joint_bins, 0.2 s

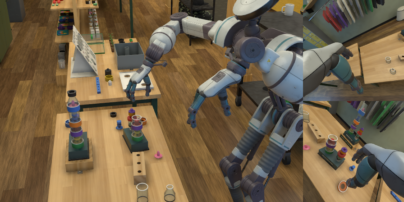R joints 74 86 -58 134 54 -57 49, 563 -352 204, 0 1 -100, 99 13 0, 77, tips 21 9 153, 34 107 155, 9 107 154. L joints 102 75 -44 110 77 -89 30, 661 458 503, 1 0 -100, -100 0 -1, 119, tips 22 14 152, 30 -130 154, 6 -130 154. Torso joints 451. Base. Camera 1311 1374 1123, -38 -81 -45, -90 43 -1

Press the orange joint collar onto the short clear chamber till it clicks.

113 137 119 124 112 153 129 164 128 128 128 128 128 128 128 128 128 128 128 128 128 128 128 128 255 128 128 128 128 128 128 128 128 128 128 128 128 128
